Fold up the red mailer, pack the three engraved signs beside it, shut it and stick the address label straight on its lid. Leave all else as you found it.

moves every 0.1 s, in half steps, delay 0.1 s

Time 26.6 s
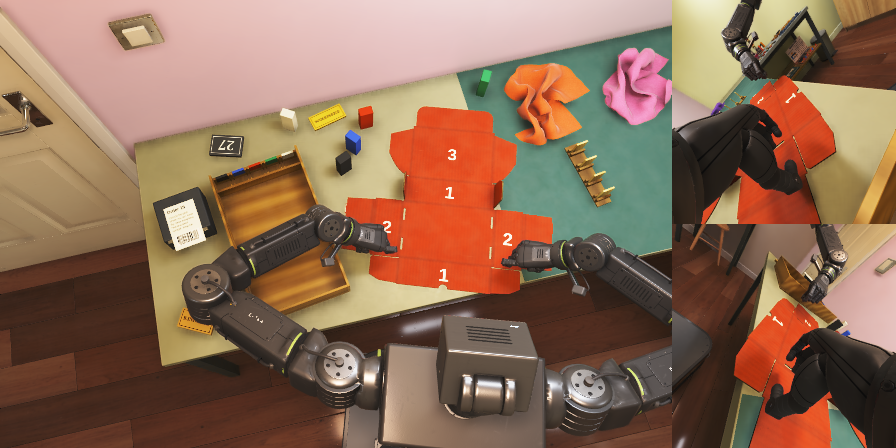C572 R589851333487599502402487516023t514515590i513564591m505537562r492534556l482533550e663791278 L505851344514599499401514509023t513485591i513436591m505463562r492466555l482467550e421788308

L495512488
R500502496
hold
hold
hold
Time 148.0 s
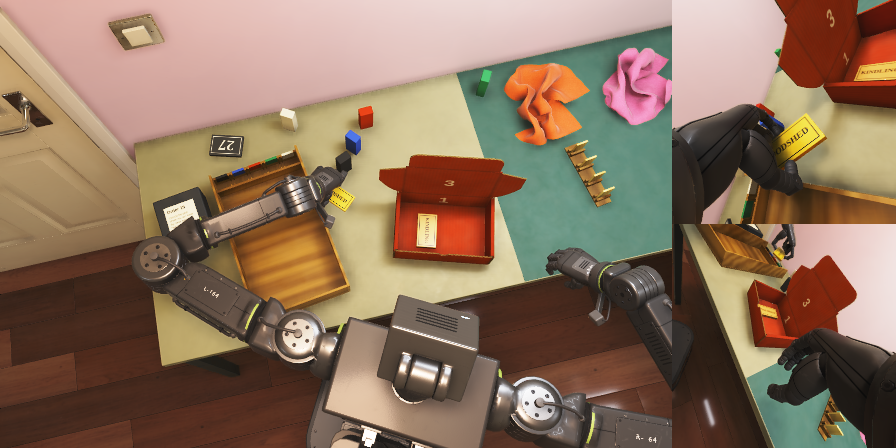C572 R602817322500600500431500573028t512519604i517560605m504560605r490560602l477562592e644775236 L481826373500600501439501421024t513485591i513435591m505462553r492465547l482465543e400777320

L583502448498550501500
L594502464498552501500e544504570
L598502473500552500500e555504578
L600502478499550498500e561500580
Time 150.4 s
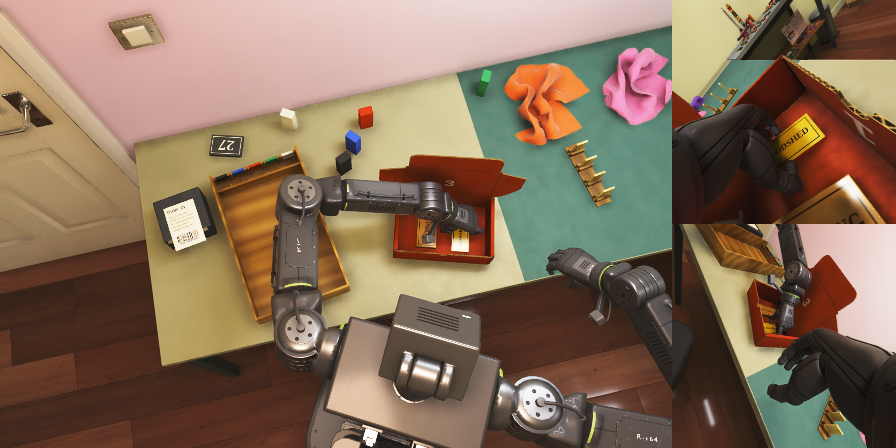C572 R602817322500600500431500573028t512519604i517560605m504560605r490560602l477562592e644775236 L558860360500600500400500509024t513485591i513435591m505462553r492465547l482465543e463796358

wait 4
L496500499
Lt499493499r500499499
hold
hold
Lt500495499i501506499
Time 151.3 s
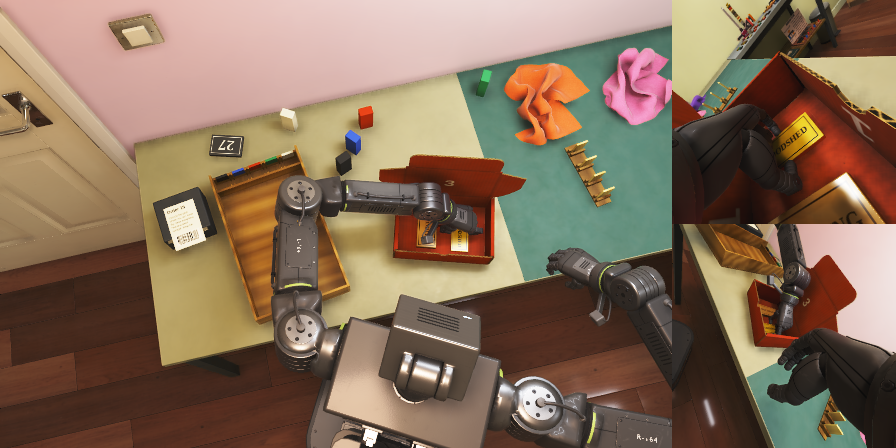C572 R602817321500600500431500573028t512519604i517560605m504560605r490560602l477562592e644775236 L557860360500600500400500509024t513485591i513435591m505462553r492464547l482465543e463796357

L498496499t500498500i500502500
L498494499t500501500i500499500
L498492499
Lt499502500i500498500
Lt499502500i500498500
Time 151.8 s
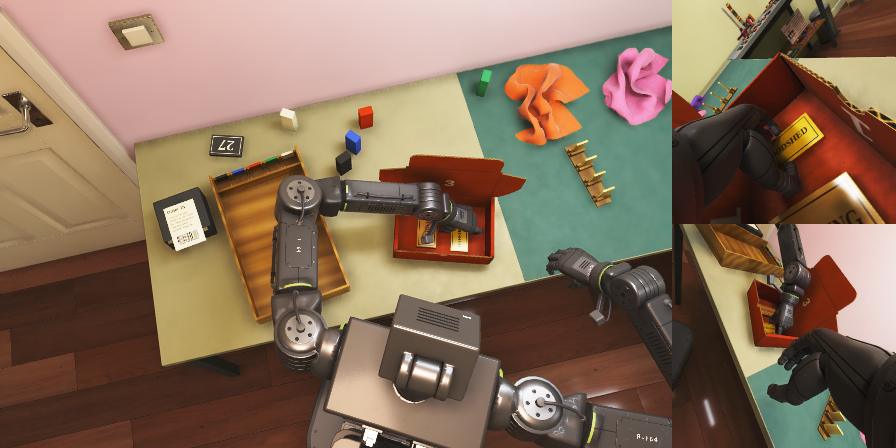C572 R602817322500600500431500573028t512519604i517560605m504560605r490560602l477562592e644775236 L557860360500600500400500509026t513487591i513434592m505462553r492464547l482465543e463796357

Lt500505502i500495502m500500501r500501501l500500501
L498498499t500505503i499495503m500501505r500502503l501502502
Lt501504502m500502506r500502505l500501504
Lm500501506l500501503
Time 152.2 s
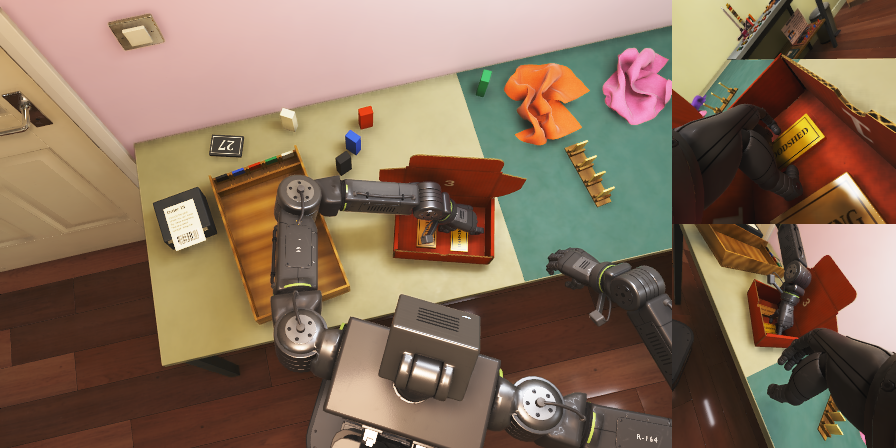C572 R602817322500600500431500573028t512519604i517560605m504560605r490560602l477562592e644775236 L557859360500600500400500509033t512491593i513429594m505463554r492465548l482466544e463796357

L493476498t500505505i500495506m500500505
L485434500t500508509i501491510r500500502l500500501
L481394499l500500501
L479370498i500498503r500500502l500500501e467430510
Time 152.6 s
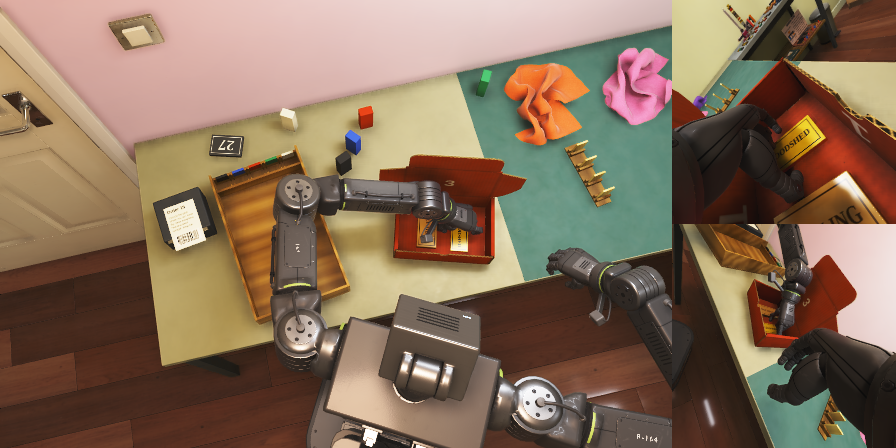C572 R602817322500600500431500573028t512519604i517560605m504560605r490560602l477562592e644775236 L556856360500600500400500509042t513497599i512422601m505464561r492466552l482467547e461794358

L467370495t500502501r500500503l501500503e464428506
L446382495
L417408496
L389442498
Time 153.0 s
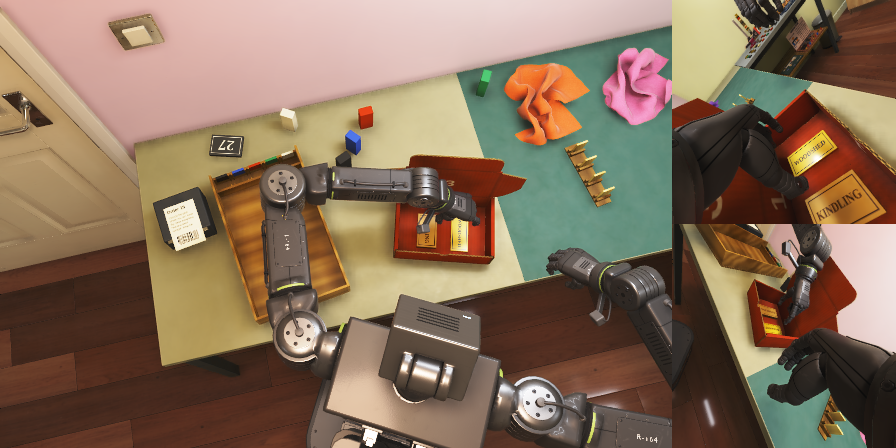C572 R602817321500600500431500573028t512519604i517560605m504560605r490560602l477562592e644775236 L552836360500600500400500508047t512501603i512420604m505463562r492466555l482467550e455783359

L368470500
L361486502
L359494503501496502500e373492438
L361496504501488502500e381490429
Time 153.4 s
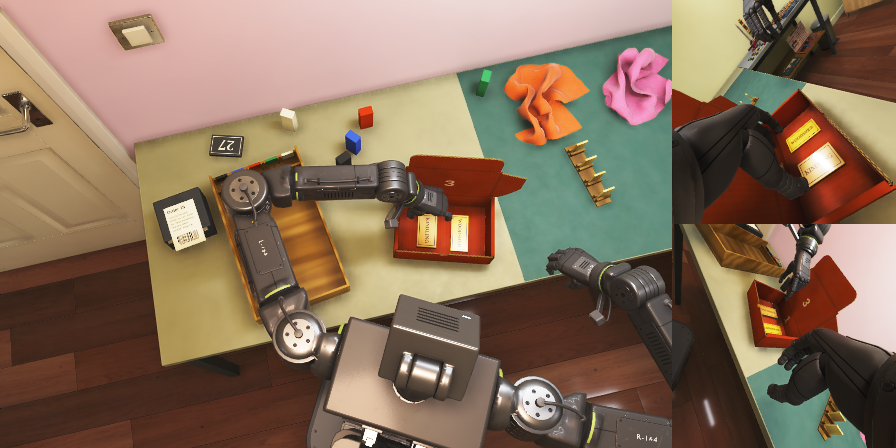C572 R602817322500600500431500573028t512519604i517560605m503560605r490560602l477562592e644775236 L533828360501600500400501508048t512502603i512420604m505463562r492466556l482467550e436780353

L364496507501476502500e382488418
L367496510498464501500e392490411
L369496514498456501500
L370496518498452501500
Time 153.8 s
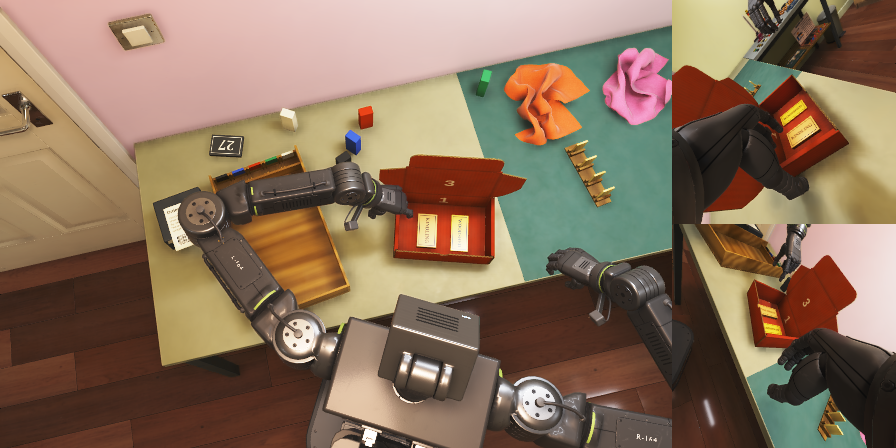C572 R602817322500600500431500573028t512519604i517560605m504560605r490560602l477562592e644775236 L511827361500600501400500498048t512502603i512420604m505463562r492466556l482467550e417779341

L370496520499452502500
L372498519499452502500
L373498523501452502500
L375496529500450500500
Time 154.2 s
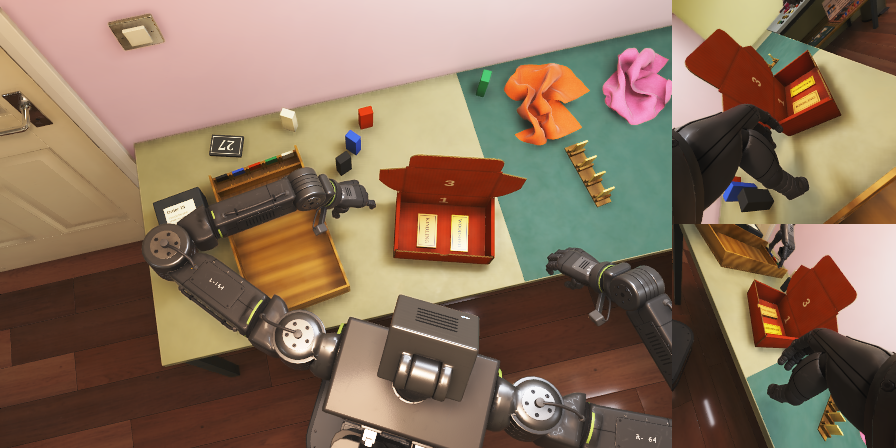C572 R602817322500600500431500573028t512519604i517560605m504560605r490560602l477562592e644775236 L490827364500600500404500471048t512502603i512420604m505463562r492466556l482467550e402777324

L380496540500450500500
L384496551500450500500
L389498562501452502500
L396498571501452502500
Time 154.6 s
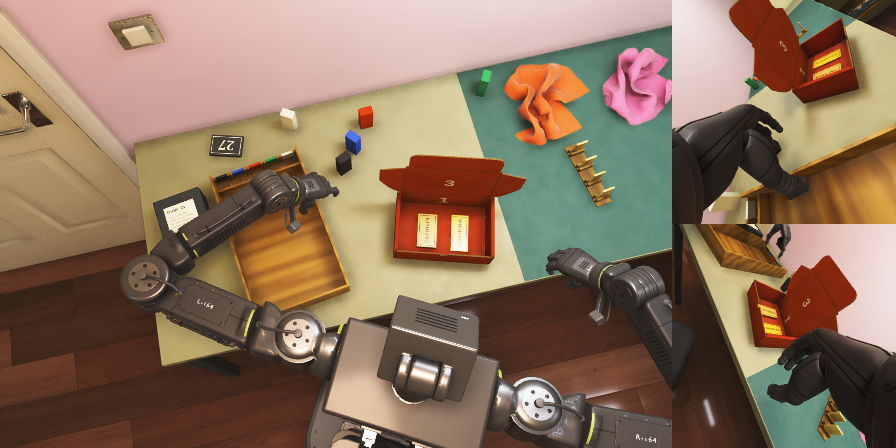C572 R602817321500600500431500573028t512519604i517560605m504560605r490560602l477562592e644775236 L470826370501600500416501446048t512502603i512420604m505463562r492466556l482467550e395776309

L400500576501452502500
L401500580501450502500
L401500580501450502500
L401498580501450502500
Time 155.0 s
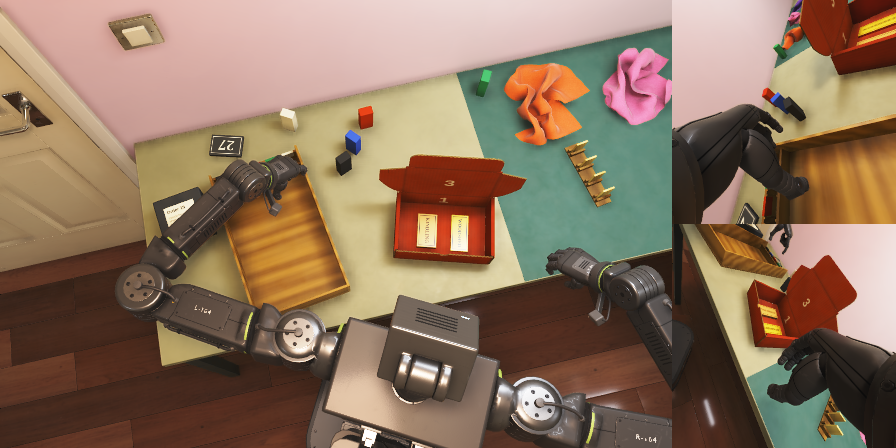C572 R602817322500600500431500573028t512519604i517560605m504560605r490560602l477562592e644775236 L454826382500600500434500425048t512502603i512420604m505463562r492466556l482467550e394776306

L401498580501450502500
L401498582501450502500
L403500581502452501500
L403500581502452501500
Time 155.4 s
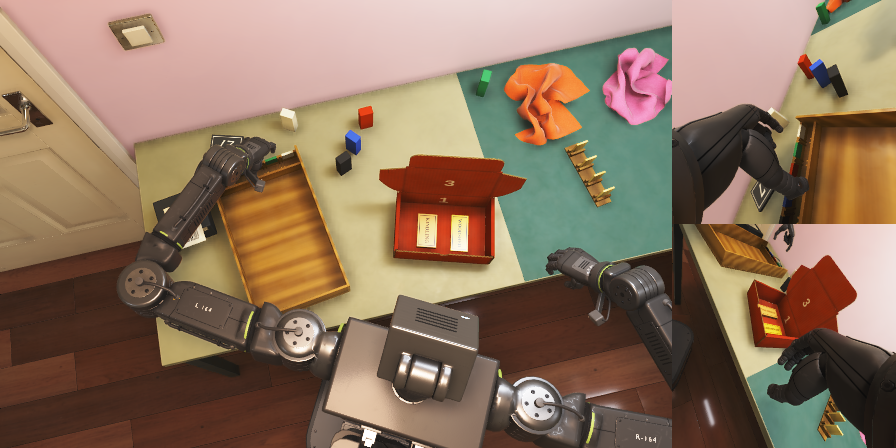C572 R602817322500600500431500573028t512519604i517560605m504560605r490560602l477562592e644775236 L437826396500600499457499410048t512502603i512420604m505463562r492466556l482467550e395776308

L403500581502452501500
L401500582501454502500
L407516580501464502500
L416542575501478502500e531510562
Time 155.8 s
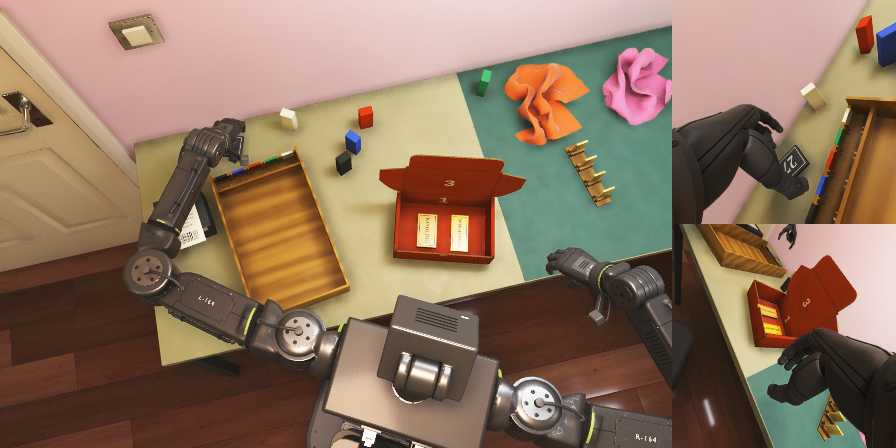C572 R602817322500600500431500573028t512519604i517560605m504560605r490560602l477562592e644775236 L421827409500600499483499402048t512502603i512420604m505463562r492466556l482467550e397777314

L437576563502490501500e533516561
L461604545e533520555
L481600527
L493566512
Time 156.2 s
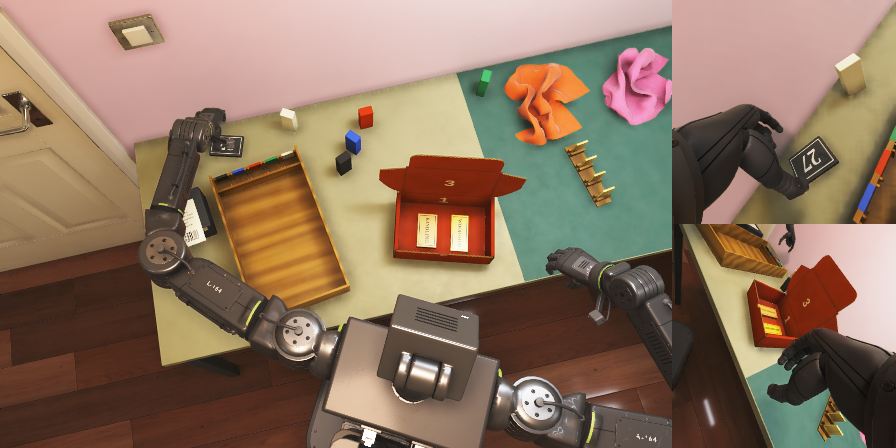C572 R602817322500600500431500573028t512519604i517560605m504560605r490560602l477562592e644775236 L409837420500600499492499400048t512502603i512420604m505463562r492466556l482467550e402779324

hold
L502508499
hold
hold
